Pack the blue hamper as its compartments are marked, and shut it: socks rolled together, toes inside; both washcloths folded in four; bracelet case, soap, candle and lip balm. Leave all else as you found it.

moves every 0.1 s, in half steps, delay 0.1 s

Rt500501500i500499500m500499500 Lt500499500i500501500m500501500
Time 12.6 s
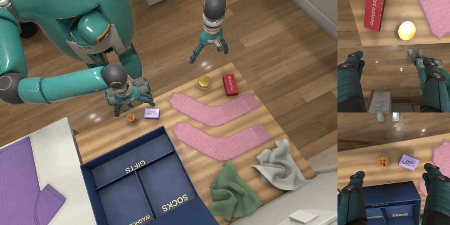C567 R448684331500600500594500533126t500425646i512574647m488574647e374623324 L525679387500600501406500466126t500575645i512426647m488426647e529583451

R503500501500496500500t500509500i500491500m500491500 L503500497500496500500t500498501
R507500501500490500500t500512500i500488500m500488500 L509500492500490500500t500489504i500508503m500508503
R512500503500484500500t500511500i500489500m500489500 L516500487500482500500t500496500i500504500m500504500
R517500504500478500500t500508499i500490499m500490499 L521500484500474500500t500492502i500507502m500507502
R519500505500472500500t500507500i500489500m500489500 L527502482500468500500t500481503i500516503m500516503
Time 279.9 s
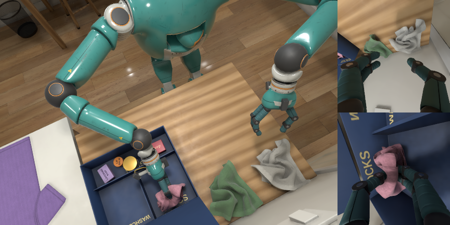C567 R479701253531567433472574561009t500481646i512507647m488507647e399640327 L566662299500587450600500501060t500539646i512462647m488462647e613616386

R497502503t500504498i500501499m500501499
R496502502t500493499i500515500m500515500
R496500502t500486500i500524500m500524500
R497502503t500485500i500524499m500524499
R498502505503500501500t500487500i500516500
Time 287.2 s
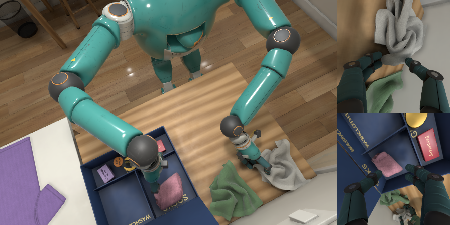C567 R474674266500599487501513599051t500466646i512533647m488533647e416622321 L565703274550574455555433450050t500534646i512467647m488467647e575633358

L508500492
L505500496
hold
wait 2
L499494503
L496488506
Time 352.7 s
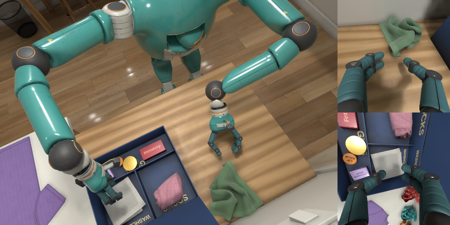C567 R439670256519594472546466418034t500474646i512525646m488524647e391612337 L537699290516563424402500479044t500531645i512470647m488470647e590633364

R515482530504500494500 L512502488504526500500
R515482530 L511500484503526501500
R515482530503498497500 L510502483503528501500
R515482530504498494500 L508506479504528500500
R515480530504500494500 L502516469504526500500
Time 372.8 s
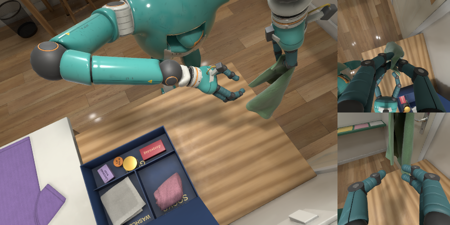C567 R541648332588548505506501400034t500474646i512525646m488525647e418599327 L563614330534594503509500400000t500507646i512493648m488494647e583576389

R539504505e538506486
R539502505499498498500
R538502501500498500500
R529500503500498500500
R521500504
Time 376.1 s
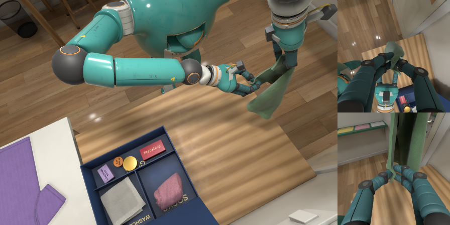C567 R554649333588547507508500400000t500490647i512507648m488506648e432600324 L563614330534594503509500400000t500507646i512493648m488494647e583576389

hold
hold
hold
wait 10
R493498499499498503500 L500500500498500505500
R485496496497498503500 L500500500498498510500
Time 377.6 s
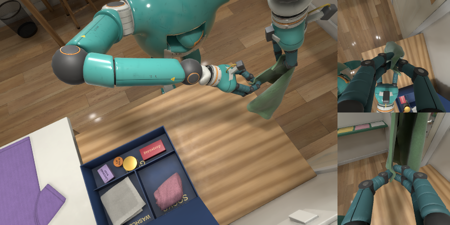C567 R554649333588547507508500400000t500490647i512507647m488506648e432600324 L563614330534594503509500400000t500507646i512493648m488494647e583576389

R475490491496498506500 L503502501496498517500e519500514
R467488490495498509500 L503504501494498522500
R466486491493496509500 L502504504494498522500
R466486491493496509500 L503504503494498522500
R467484490495496509500 L503506501493496525500
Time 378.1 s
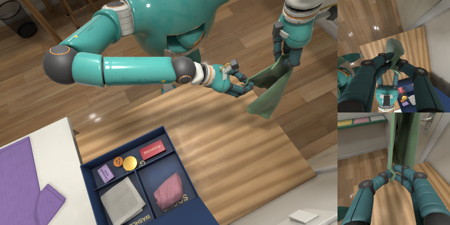C567 R547647331584553507511497401000t500490647i512507647m488506648e425601325 L563614330519598499510497401000t500508646i512494648m488494647e589577393

R467484490495496509500 L501506502495496524500
R468482492494496511500 L501506502494498522500
R468480492492496512500 L501508502492498523500
R470478491492496512500e484484513 L499508503492496523500
R472476490493496514500 L498508501492494523500
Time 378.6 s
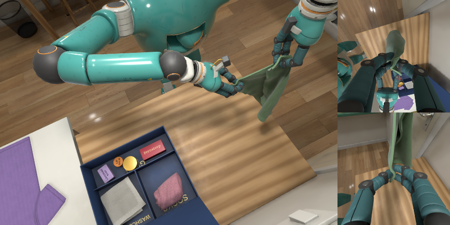C567 R537642329579561507515492401000t500490647i512507647m488506648e417601327 L563616331497600493514494401000t500508646i512494648m488494647e599581397

R472476490491496515500 L494510501492496523500
R472476490490496513500 L494512501492496523500
R473474492493496514500 L491512499492496523500
R473472494493496514500 L489512500492496521500
R475472493491496515500 L487512501494496522500
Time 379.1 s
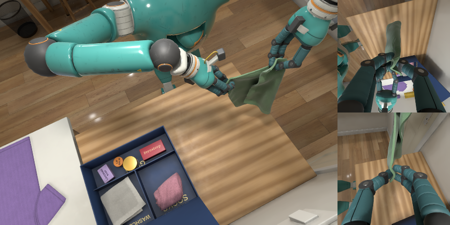C567 R529636326570571504520486403000t500490647i512507647m488506648e414597330 L561619331476596485520490403000t500508646i512494648m488494647e607586402

R475472493489496516500 L487514501494496522500
R477472492489498516500 L484514498492496523500
R478470494491500515500t500515493 L481514497492494523500
R479468496491500515500 L479516496492494523500
R479468496489498516500 L474518496492494523500e515514515
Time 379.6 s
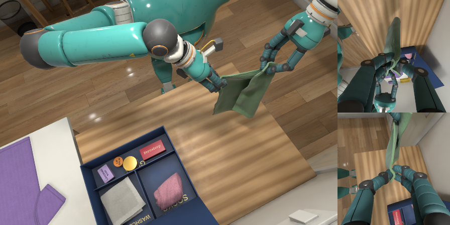C567 R522628324559581499524481405000t500490647i512506647m488506648e414593332 L556623330458588478527489404000t500508646i512494647m488494647e614592407

R481468495489498516500 L472520495494496522500
R481466495489500516500 L470518496494496522500
R483466496490500517500m500487494 L467518495494494522500
R484466498488500518500e521482504 L467518495493492520500
R486464497486500517500e523488499 L469520494495494518500
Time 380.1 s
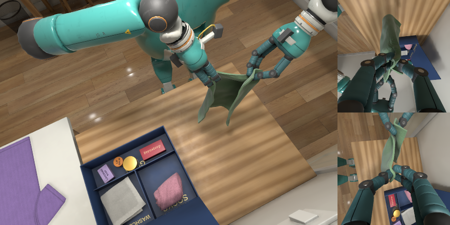C567 R516619323547588491529476407000t500490647i512506647m488507648e418587335 L547628329442576470534490407000t500508646i512494647m488494647e618596410

R486464497486502517500e526488500 L466520493495494518500
R488466498486504517500e529488501 L465518494496494517500
R491464499485504515500e530488500 L469516494496494517500
R494470501488502514500 L474512496497494512500
R496480502491502510500 L481510497499496507500
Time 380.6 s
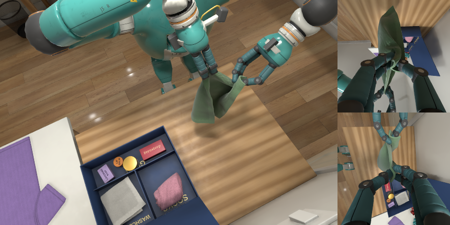C567 R512609322532592478531468410000t500491647i512506647m488507648e425584335 L538632326432564463542492409000t500508646i512494647m488494647e620599409

R496490502 L490508498500498504500
R498496501498500501500 L497504499
hold
hold
hold
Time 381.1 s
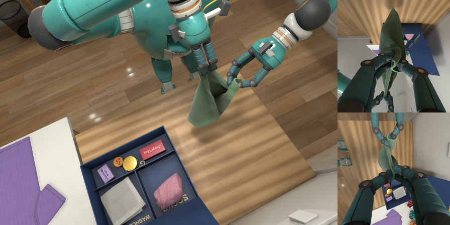C567 R512607322527593474532466411000t500491647i512506647m488507648e427582336 L535634326431561461544493410000t500508646i512494647m488494647e620600409

hold
hold
hold
hold
hold
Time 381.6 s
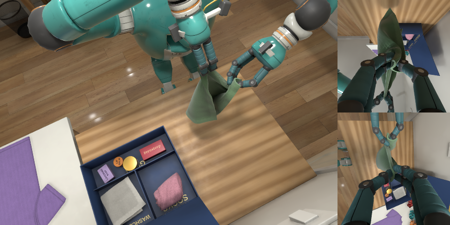C567 R512607322527593474532466411000t500491647i512506647m488507648e427582336 L535634326431561461544493410000t500508646i512494647m488494647e620600409

hold
hold
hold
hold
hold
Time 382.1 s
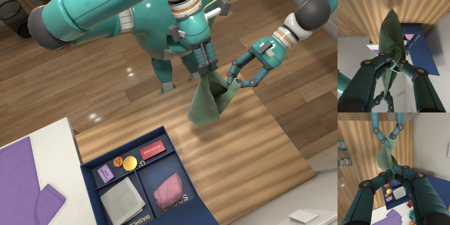C567 R512607322527593474532466411000t500491647i512506647m488507648e427582336 L535634326431561461544493410000t500508646i512494647m488494647e620600409

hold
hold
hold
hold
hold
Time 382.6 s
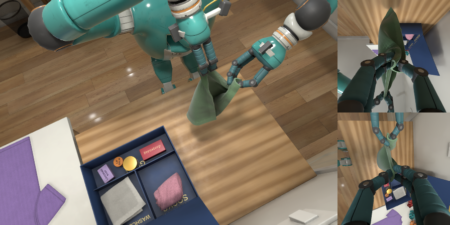C567 R512607322527593474532466411000t500491647i512506647m488507648e427582336 L535634326431561461544493410000t500508646i512494647m488494647e620600409

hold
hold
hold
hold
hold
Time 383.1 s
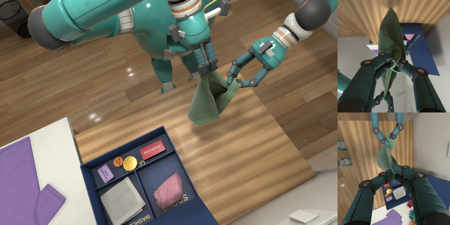C567 R512607322527593474532466411000t500491647i512506647m488507648e427582336 L535634326431561461544493410000t500508646i512494647m488494647e620600409

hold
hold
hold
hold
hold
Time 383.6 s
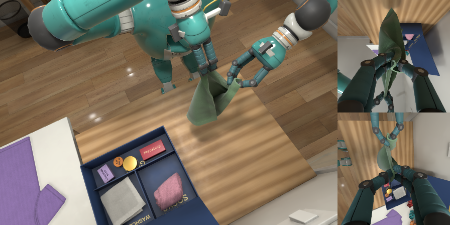C567 R512607322527593474532466411000t500491647i512506647m488507648e427582336 L535634326431561461544493410000t500508646i512494647m488494647e620600409

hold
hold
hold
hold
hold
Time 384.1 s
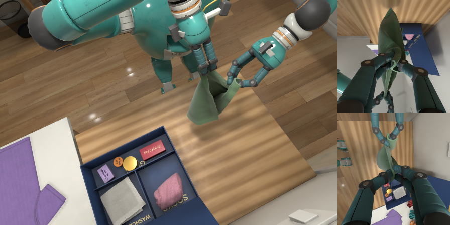C567 R512607322527593474532466411000t500491647i512506647m488507648e427582336 L535634326431561461544493410000t500508646i512494647m488494647e620600409

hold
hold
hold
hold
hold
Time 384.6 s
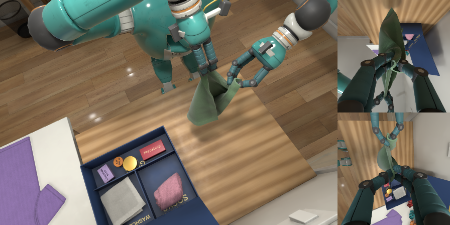C567 R512607322527593474532466411000t500491647i512506647m488507648e427582336 L535634326431561461544493410000t500508646i512494647m488494647e620600409

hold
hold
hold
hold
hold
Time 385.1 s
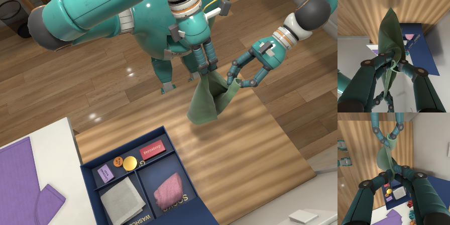C567 R512607322527593474532466411000t500491647i512506647m488507648e427582336 L535634326431561461544493410000t500508646i512494647m488494647e620600409

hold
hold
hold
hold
Lt500489495i500509496
Lt500496497i500502498m500502498
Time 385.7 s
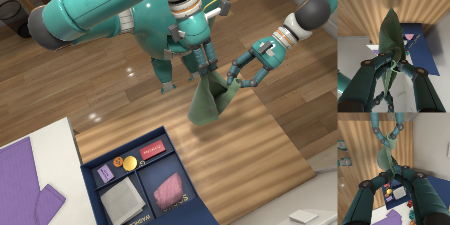C567 R512607322527593474532466411000t500491647i512506647m488507648e427582336 L535634326431561461544493410000t500508646i512494647m488494647e620600409

L499502498t500509499i500489499m500489499
Lt500518499i500482499m500481499
Lt500519500i500482499m500480500
Lm500482500
Lt500505500i500494500m500487500
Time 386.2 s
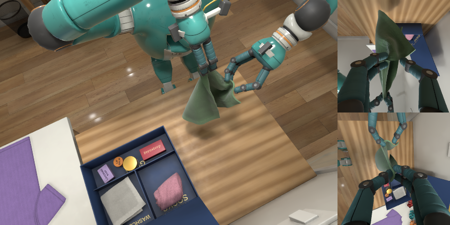C567 R512607322528593474532466411000t500491647i512506647m488507648e427582336 L535634326431561462544493410030t500525646i512477646m488478646e620600409

hold
Lm500500501
Lm500504500
L498500501m500505500
Lm500504500
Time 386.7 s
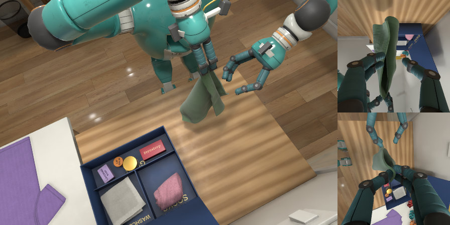C567 R512606322528593474532466411000t500491647i512506647m488507648e427582336 L535634326431561461544493410038t500527646i512474646m488471647e620600409

L497500499
hold
hold
L500500500
L498502501
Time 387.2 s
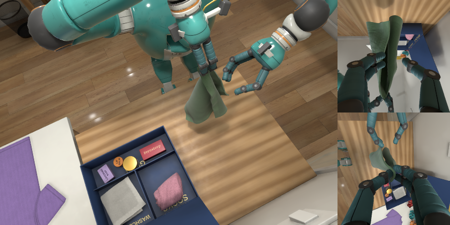C567 R512606322528593474532466411000t500491647i512506647m488507648e427582336 L535634326431561461544493410036t500527646i512474646m488474647e620600408

L497502499
L500500500
L510498502
L525496507500498504500
L539494509501496506500
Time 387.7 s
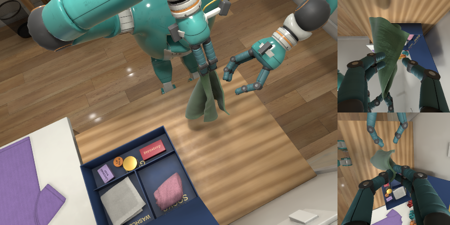C567 R512607322528593475532466411000t500491647i512506647m488507648e427582336 L536634326431561461544493410036t500527646i512474646m488474647e620600409

L549498514501496508500
L552506515502494510500
L552516515501494508500
L545526513501494506500
L537536510501492506500
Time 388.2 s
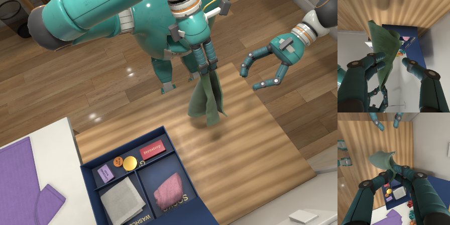C567 R512607322528593475532466411000t500491647i512506647m488507648e427582336 L549635330428556458549498413036t500527646i512474646m488474647e625606419

L527546508499492507500
L518552507499494507500
L512554503498494505500
L507554501
L503546501499498503500
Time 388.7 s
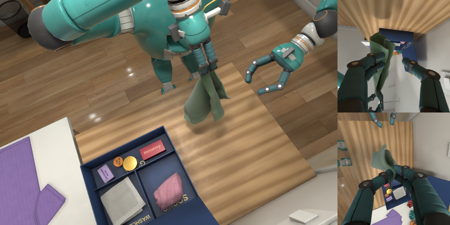C567 R512607322528593475532466411000t500491647i512506647m488507648e427582336 L555649331428551453555500416036t500527646i512474646m488474647e629612426

L501532502499498503500
L501516502
hold
hold
hold
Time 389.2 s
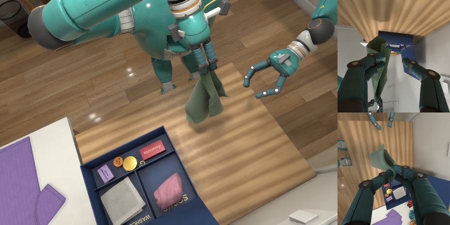C567 R512606322528593474532466411000t500491647i512506647m488507648e427582336 L555654331428550452556500417036t500527646i512474646m488474647e630614426

hold
hold
hold
hold
hold
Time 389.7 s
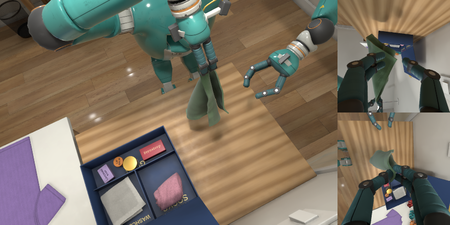C567 R512607322528593474532466411000t500491647i512506647m488507648e427582336 L555654331428550452555500417036t500527646i512474646m488474647e630614426

hold
hold
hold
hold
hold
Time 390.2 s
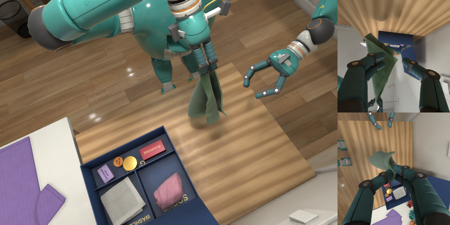C567 R512607322528593475532466411000t500491647i512506647m488507648e427582336 L555654331428550452555500417036t500527646i512474646m488474647e630614426

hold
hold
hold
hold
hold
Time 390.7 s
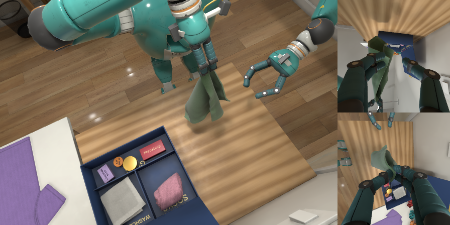C567 R512607322528593475532466411000t500491647i512506647m488507648e427582336 L555654331428550452555500417036t500527646i512474646m488474647e630614426

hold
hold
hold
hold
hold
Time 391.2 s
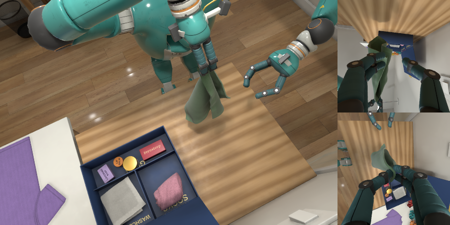C567 R512607322528593474532466411000t500491647i512506647m488507648e427582336 L555654331428550452555500417036t500527646i512474646m488474647e630614426

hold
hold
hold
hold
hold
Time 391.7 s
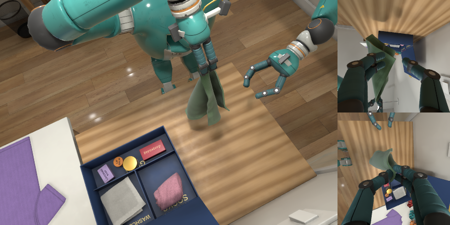C567 R512607322528593474532466411000t500491647i512506647m488507648e427582336 L555654331428550452555500417036t500527646i512474646m488474647e630614426

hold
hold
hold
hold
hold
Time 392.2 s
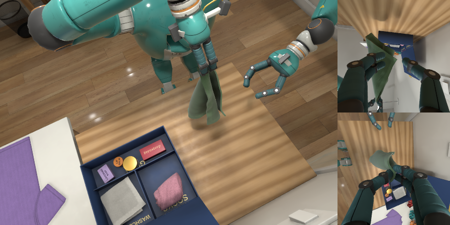C567 R512607322528593475532466411000t500491647i512506647m488507648e427582336 L555654331428550452555500417036t500527646i512474646m488474647e630614426

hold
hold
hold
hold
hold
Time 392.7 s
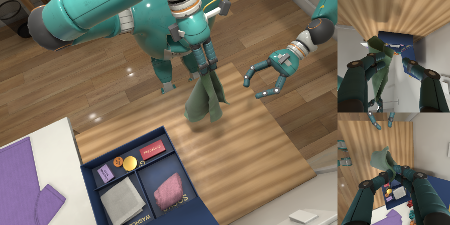C567 R512607322528593474532466411000t500491647i512506647m488507648e427582336 L555654331428550452555500417036t500527646i512474646m488474647e630614426

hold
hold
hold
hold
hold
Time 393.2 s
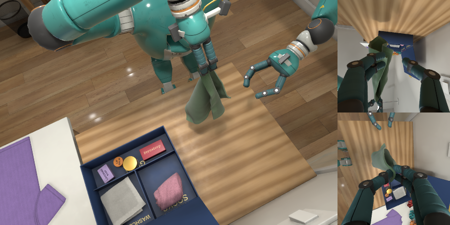C567 R512607322528593474532466411000t500491647i512506647m488507648e427582336 L555654331428550452555500417036t500527646i512474646m488474647e630614426

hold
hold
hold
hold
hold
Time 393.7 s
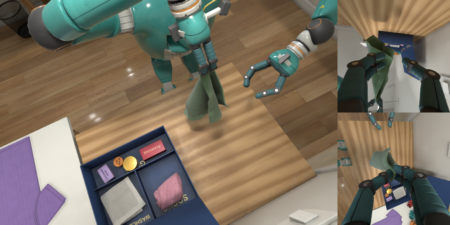C567 R512607322528593474532466411000t500491647i512506647m488507648e427582336 L555654331428550452555500417036t500527646i512474646m488474647e630614426

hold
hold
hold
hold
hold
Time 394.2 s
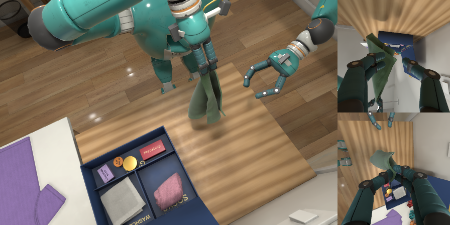C567 R512607322528593474532466411000t500491647i512506647m488507648e427582336 L555654331428550452555500417036t500527646i512474646m488474647e630614426

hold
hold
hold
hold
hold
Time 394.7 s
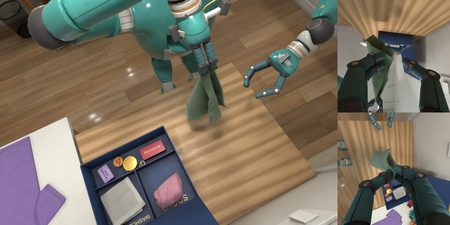C567 R512607322528593474532466411000t500491647i512506647m488507648e427582336 L555654331428550452555500417036t500527646i512474646m488474647e630614426

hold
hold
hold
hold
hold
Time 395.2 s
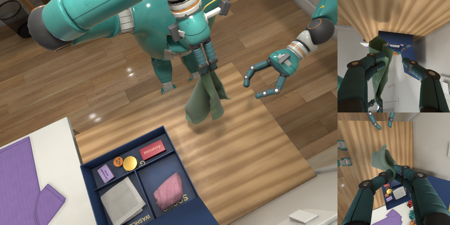C567 R512607322528593474532466411000t500491647i512506647m488507648e427582336 L555654331428550452555500417036t500527646i512474646m488474647e630614426

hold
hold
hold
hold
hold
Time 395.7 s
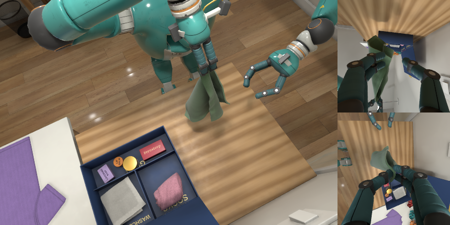C567 R512607322528593474532466411000t500491647i512506647m488507648e427582336 L555654331428550452555500417036t500527646i512474646m488474647e630614426

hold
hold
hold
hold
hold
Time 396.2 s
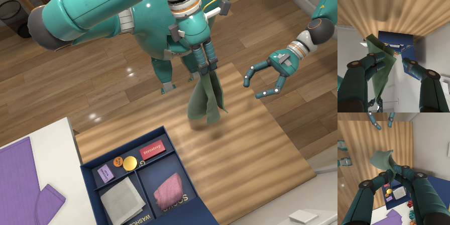C567 R512607322528593474532466411000t500491647i512506647m488507648e427582336 L555654331428550452555500417036t500527646i512474646m488474647e630614426

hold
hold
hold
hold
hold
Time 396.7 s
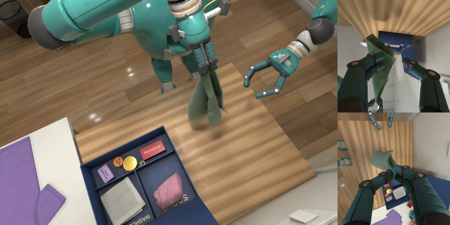C567 R512607322528593474532466411000t500491647i512506647m488507648e427582336 L555654331428550452555500417036t500527646i512474646m488474647e630614426

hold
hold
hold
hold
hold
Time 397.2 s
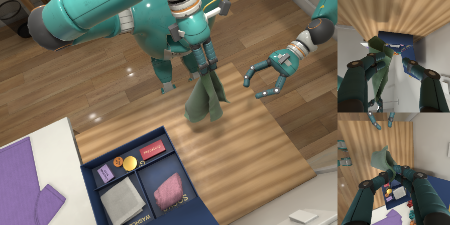C567 R512607322528593474532466411000t500491647i512506647m488507648e427582336 L555654331428550452555500417036t500527646i512474646m488474647e630614426

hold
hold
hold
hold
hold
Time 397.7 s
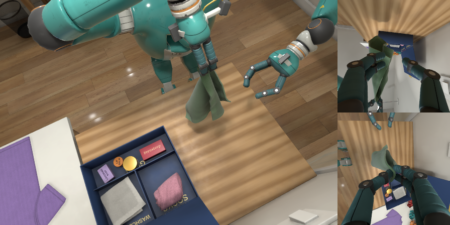C567 R512607322528593474532466411000t500491647i512506647m488507648e427582336 L555654331428550452555500417036t500527646i512474646m488474647e630614426

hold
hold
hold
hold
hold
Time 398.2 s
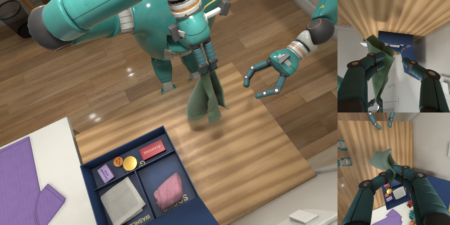C567 R512607322528593474532466411000t500491647i512506647m488507648e427582336 L555654331428550452555500417036t500527646i512474646m488474647e630614426

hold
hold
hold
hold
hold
